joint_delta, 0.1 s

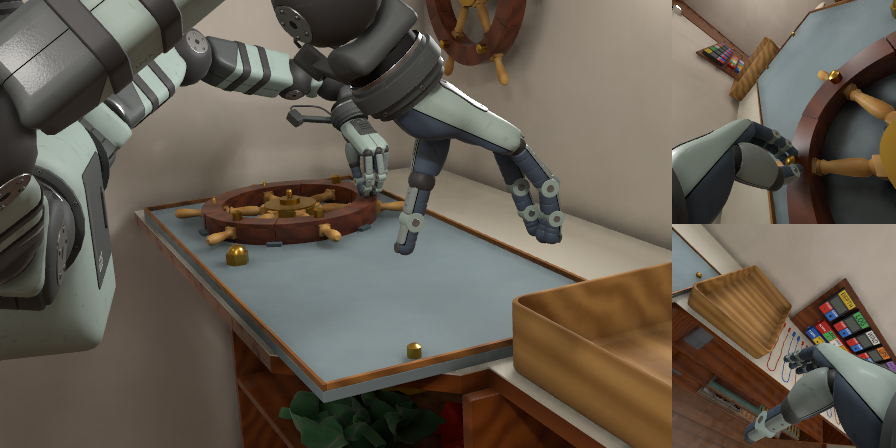R joints 171 65 45 96 83 -19 -68, 441 -410 241, 0 1 -100, 100 7 0, 81, tips 13 -10 103, 18 89 104, 3 90 105, -11 90 102. L joints 131 53 -1 54 -27 -75 -81, 505 481 60, 1 -4 -100, -42 91 -4, 7, tips 14 -28 104, 21 -48 105, 5 -48 105, -9 -36 47. Torso joints 628. Base. Camera 267 -1051 438, 11 96 -27, 99 -14 -7

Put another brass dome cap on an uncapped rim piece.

L502500496504499503500493t500495499i499502500m500503499r500500500 B500500500
